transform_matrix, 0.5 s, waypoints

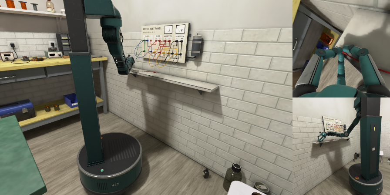R 245 643 825, -11 76 -64, 35 -58 -74, 5, tips 0 -6 149, 11 7 152, -12 7 151. Base. Camera -40 -1054 1133, 30 88 -37, 95 -32 1
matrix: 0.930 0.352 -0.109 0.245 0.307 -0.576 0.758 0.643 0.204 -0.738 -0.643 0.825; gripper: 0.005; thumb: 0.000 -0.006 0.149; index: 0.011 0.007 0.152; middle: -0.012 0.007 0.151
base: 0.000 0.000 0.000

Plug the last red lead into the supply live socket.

matrix: 0.923 0.367 -0.118 0.244 0.324 -0.571 0.755 0.642 0.209 -0.735 -0.645 0.825; gripper: 0.000; thumb: 0.000 -0.005 0.149; index: 0.001 0.001 0.146; middle: -0.003 0.002 0.146
